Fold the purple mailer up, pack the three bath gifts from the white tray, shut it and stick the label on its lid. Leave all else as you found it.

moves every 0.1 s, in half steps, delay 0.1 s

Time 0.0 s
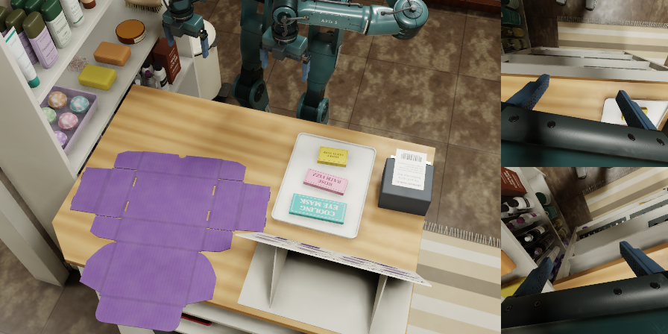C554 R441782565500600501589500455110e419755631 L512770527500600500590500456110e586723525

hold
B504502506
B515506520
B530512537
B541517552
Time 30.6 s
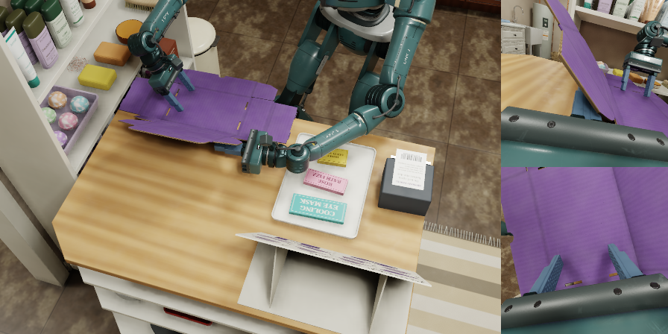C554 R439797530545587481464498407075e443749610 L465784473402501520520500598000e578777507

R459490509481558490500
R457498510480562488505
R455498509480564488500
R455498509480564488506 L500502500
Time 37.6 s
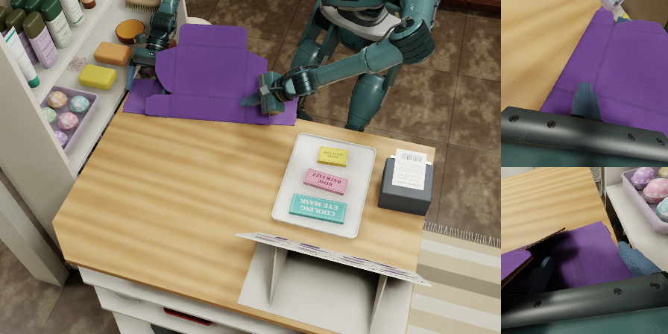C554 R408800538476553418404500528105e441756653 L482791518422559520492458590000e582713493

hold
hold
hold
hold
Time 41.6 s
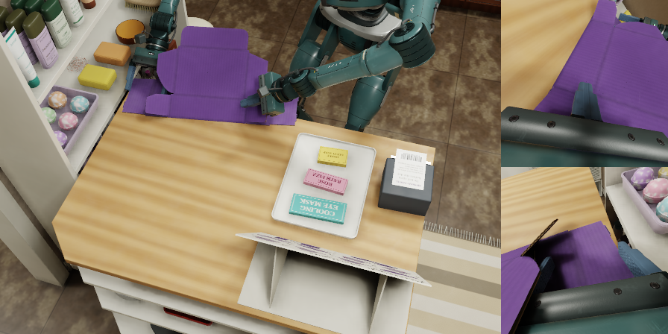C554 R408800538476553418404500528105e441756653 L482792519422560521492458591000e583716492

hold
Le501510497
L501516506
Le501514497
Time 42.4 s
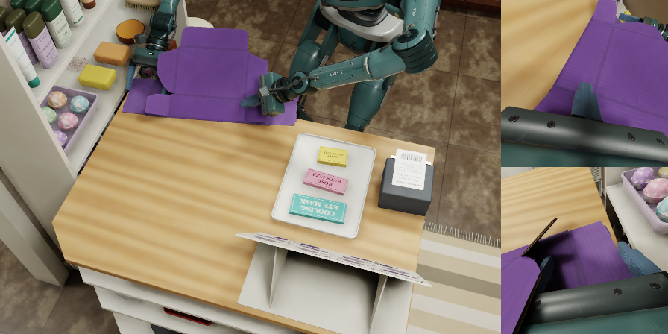C554 R408800538476553418404500528105e441756653 L482793519422559521492458590000e585720491

Le508532493
Le514542492
Le518554492
Le521564493
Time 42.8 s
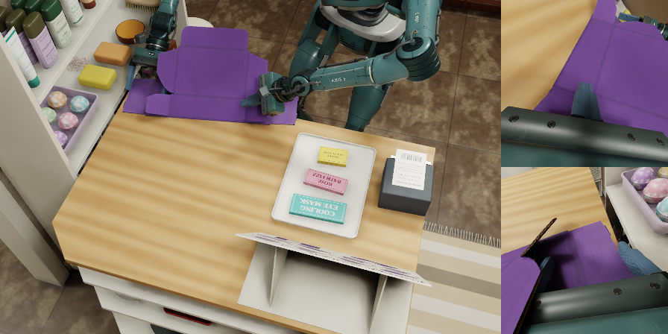C554 R408800538476553418404500528105e441756653 L482793519422559521492458590000e589727489

L499514507e523574496
L508504502500502500500e530554497
L525490495501500506500e544518496
L538476490501500513500e560506497
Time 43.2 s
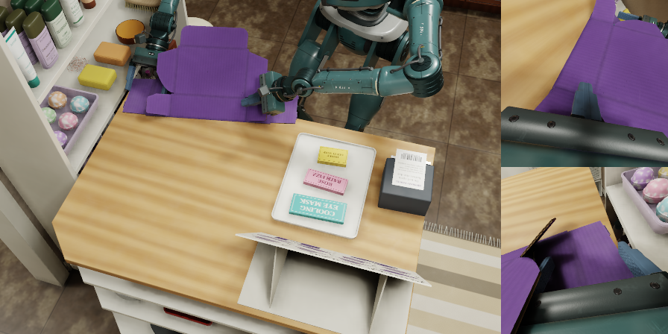C554 R408800538476553418404500528105e441756653 L483792519422559521493458590000e596737488

L543466487500500516500e570498498
L542466486497500515500e567502502
L537464484496500518500e566504504
L531474483490502524500e564518508
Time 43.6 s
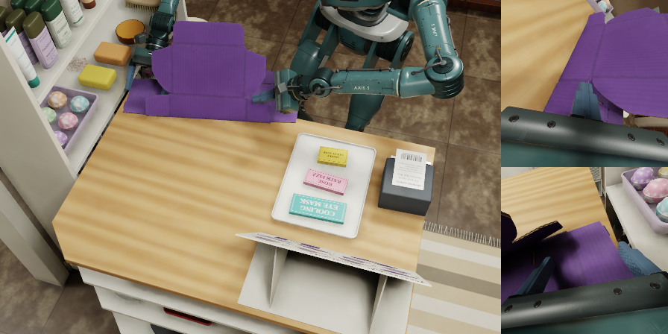C554 R408800538476553418404500528105e441756653 L493785517415549520497458591000e611737489

L523480476479502532500e562542513
L516494466471504534500e550550516
L509508454464504529500
R500528504 L502522442461504520500
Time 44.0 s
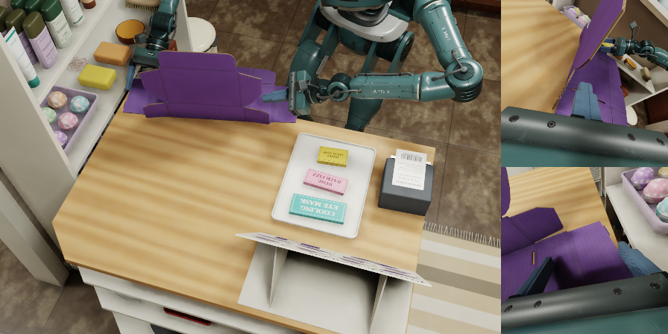C554 R408800538476553418404500528105e441756653 L498781511407532516508475596000e621746492

R500522504 L499536432461502508500
R500518504 L508528452470502491500
R502514503 L529508495483504473500
R502510503e500502496 L545488528491502464500e502390495
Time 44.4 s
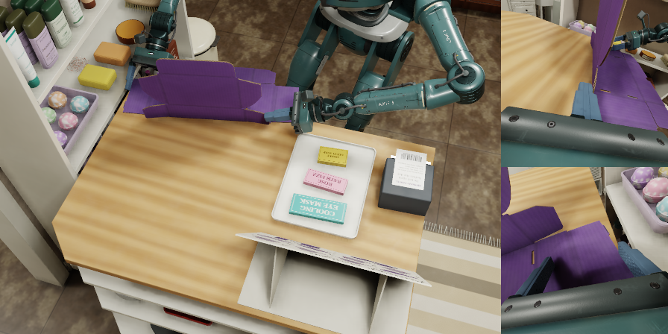C554 R408800538477554419404500528105e441756653 L500787500407535510511499599000e621738490

R499508503e499498498 L551486543495502457500e498382501
L556490547494502453500e487384510
L552494556495502450500e479400512
R501508502 L544502567496502452500e465424510
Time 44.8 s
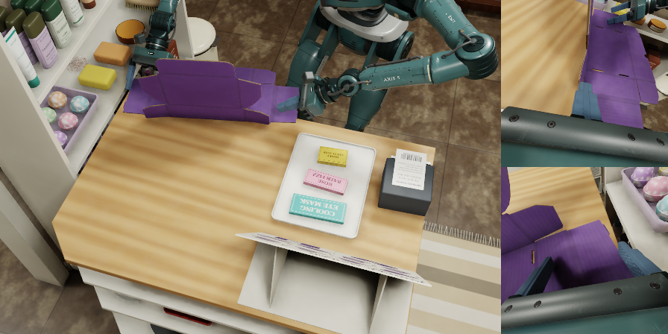C554 R408800538477555420404500528105e441756653 L511783509422562509512501599000e620715492

L533514576494502453500
L519524583495500455500
L508530589495500457500
L505534591496500459500
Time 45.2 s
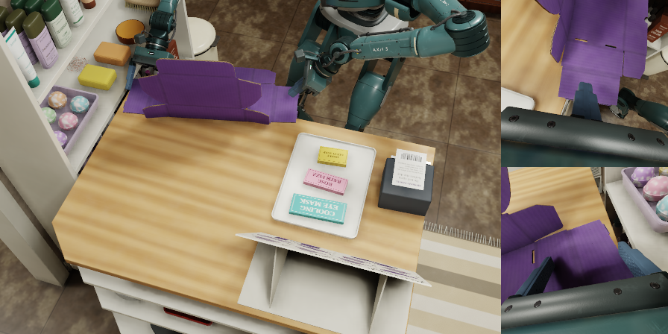C554 R408800538477555420404500528105e441756653 L517786526447584507513500599000e602704493

L505534591496500459500
L504532589495500462500
L503522567496500472500
L501510531499500487500
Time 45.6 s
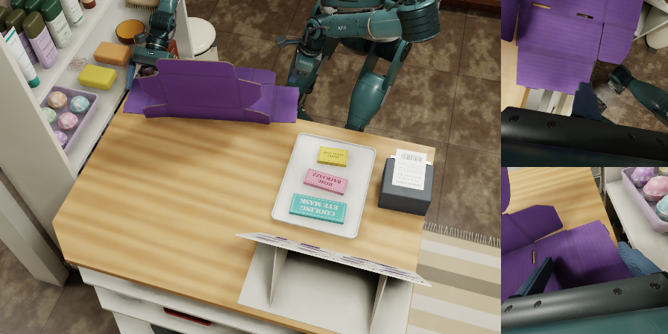C554 R408800538477555420404500528105e441756653 L517793545473596503513501599000e577700500

hold
hold
L497504502500498500500
L487518510504478500500e474506507
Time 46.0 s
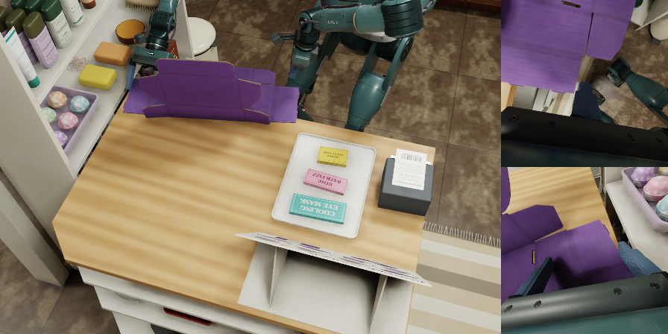C554 R408800538477555420404500528105e441756653 L518793547476597503513500599000e575700501

L479534516509458500500e457518510
L484546513509466500500
L492548502504484500500
L496536489
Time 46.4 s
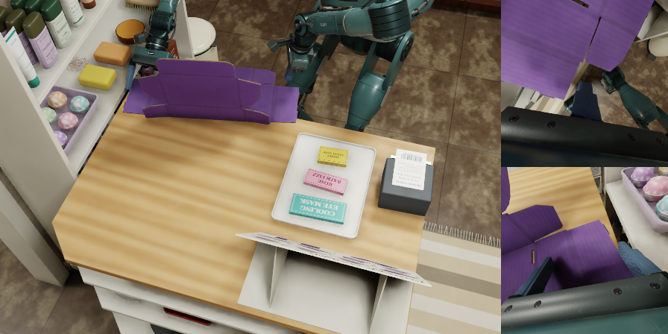C554 R408800538477555420404500528105e441756653 L515801550476597503491495599000e568706501

L496522477
R499508498502504499500 L499510466500504500500
R500506496502508499500 L499502462500508500500
R501506493503508501500 L500500459500510500500
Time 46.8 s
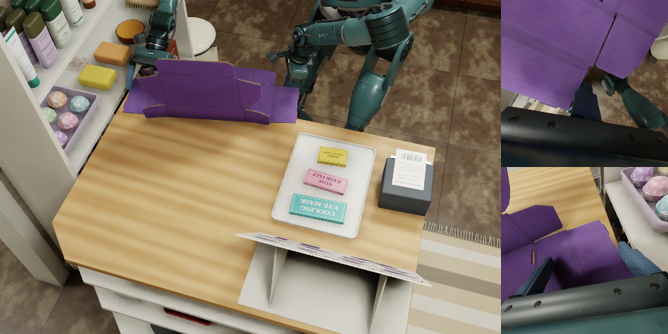C554 R408800538475555420405500530105e441756653 L514805544476597503492495600000e571708499

R501506493503510501500 L501500456500510500500
R501506493502510499500 L501500456500510500500
R501506493502510499500 L501500456500510500500e532510484
R501506493502510499500 L500500459500508500500e535522481
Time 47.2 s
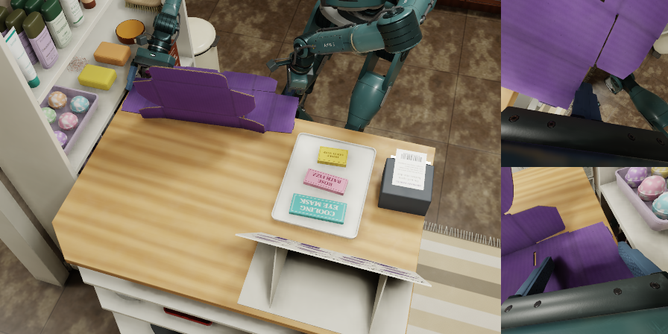C554 R408800536470555422407500536105e442759651 L514805535476597505500495600000e578709496

R501506493502510499500 L499502462500508500500e530522484
R500506496502508499500 L499502469500508500500
R500506496502506499500 L500500475500506500500
R500506496 L499500482500504500500
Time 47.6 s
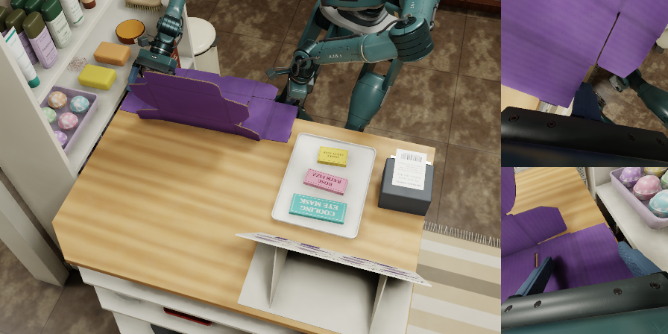C554 R408800535465555424409500542105e442761649 L514805527477597507506495600000e583712493

R502502499 L499500487
R508478507504488500500
R516450512505472502497 L500498500
R523442508508458507500 L502488512
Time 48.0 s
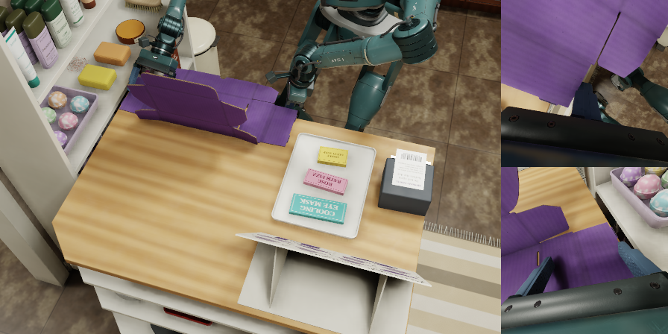C554 R409797535469556423407499537105e441757651 L514805525477597507507495600000e584712493

R527458503517450514496 L504474520
R529476498523444521500 L504450516
R532486496528438526495 L505428509e524458510
R534490495531434526500 L503412505e528450514
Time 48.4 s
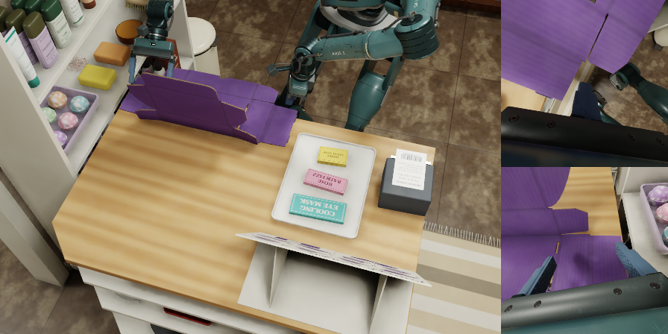C554 R415789536491565424401486499094e439750649 L515797528476597507507495600000e587706494

R535490497532434528496 L500406504
R533490498530436529500 L499404503
R531490499530436529496 L501412502
R529490498530434529500 L501446502
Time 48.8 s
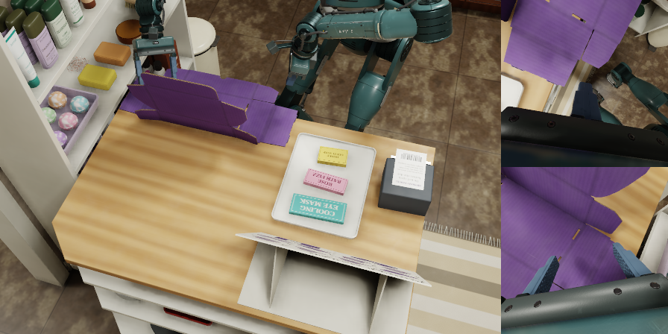C554 R422787535509580441418472450085e437747638 L515777529476597507507495600000e594698497

R530492497530434529500 L500482500
R536494494527432528500
R543492490524430528500
R547492485520428528500
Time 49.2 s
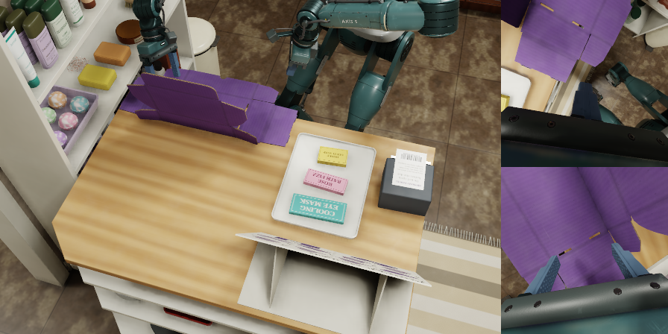C554 R430785534515593466461474412085e438742624 L515772529477597507507495600000e594698497

R553496480516426525500 L500500500
R561498473515420524500 Le499492503
R566498470514418522503
R571498467511416519500
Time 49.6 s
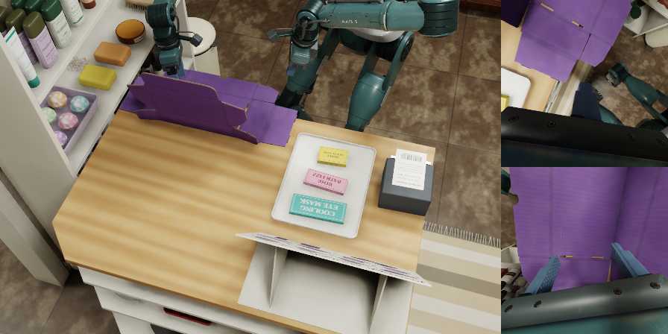C554 R442784529511598485520483403085e441739610 L515772529477597507507495600000e594697497

R574502464511414519500
R573500462511416519500
R570500466509422516500
R545500478506450510500
